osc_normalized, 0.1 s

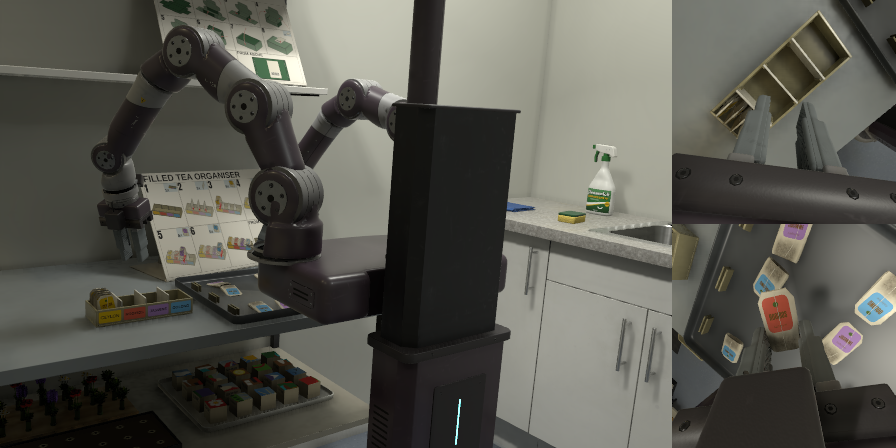R 504 -17 111, -3 44 -90, 68 -65 -34, 29. L 434 331 144, 16 -25 -96, -78 -62 3, 28. Base. Camera -887 774 475, 79 -58 -18, -58 -81 5

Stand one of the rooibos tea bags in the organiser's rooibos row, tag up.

[0.018, 0.121, 0.039, 0.078, -0.172, 0.198, 0.42, 0.044, -0.114, 0.051, -0.131, 0.015, 0.178, 0.41, 0.000, 0.000, 0.000]
